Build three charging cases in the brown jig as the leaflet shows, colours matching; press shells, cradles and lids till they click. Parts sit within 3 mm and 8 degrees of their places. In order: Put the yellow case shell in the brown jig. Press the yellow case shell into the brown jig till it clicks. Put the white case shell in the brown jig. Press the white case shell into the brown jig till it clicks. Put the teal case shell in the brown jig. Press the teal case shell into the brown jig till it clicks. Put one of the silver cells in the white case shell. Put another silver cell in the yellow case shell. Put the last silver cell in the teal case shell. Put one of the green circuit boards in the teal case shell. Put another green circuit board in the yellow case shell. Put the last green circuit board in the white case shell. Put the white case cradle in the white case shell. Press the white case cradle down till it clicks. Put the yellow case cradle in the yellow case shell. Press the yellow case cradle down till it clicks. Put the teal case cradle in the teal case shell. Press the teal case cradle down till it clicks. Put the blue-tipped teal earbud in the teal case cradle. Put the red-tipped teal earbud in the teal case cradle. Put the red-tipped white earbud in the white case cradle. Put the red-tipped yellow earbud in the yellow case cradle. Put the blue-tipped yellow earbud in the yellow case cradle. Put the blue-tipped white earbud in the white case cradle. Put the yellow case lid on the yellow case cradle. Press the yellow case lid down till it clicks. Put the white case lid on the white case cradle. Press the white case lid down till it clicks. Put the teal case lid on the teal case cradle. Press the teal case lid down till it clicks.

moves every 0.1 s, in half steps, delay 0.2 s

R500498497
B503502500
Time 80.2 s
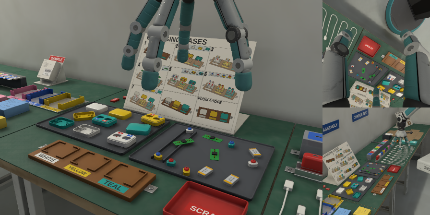C520 R511519344500600500439500579158t500410647i585472647m553573647r447573647l415472647e441397300

B512508500
B524516500
B535523500
B541527500
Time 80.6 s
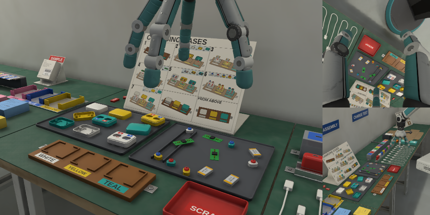C520 R513518348500600501439500579158t500410647i585472647m553573647r447573647l415472647e443397305

B543528500
B540526500
B534522500
B525516500
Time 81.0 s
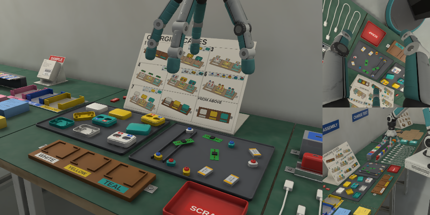C520 R520519371500600500439500579158t500410647i585472647m553573647r447573647l415472647e450397326

R497496492 B514509500
hold
hold
hold
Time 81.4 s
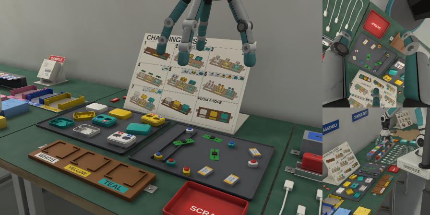C520 R523519378500600500439500579158t500410647i585472647m553573647r447573647l415472647e452397333

hold
hold
hold
hold
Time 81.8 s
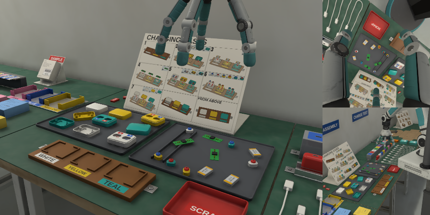C520 R523519378500600500439500579158t500410647i585472647m553573647r447573647l415472647e453397333

hold
hold
Ri505499498l495499498
Ri513496493l487496493
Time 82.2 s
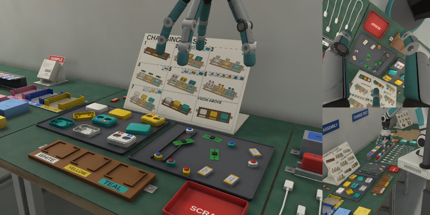C520 R523519378500600500439500579158t500410647i585472647m553573647r447573647l415472647e453397333

Ri519494489l481494489
Ri518494489l482494489
Ri512496491l488496491
Ri509497492l491497492
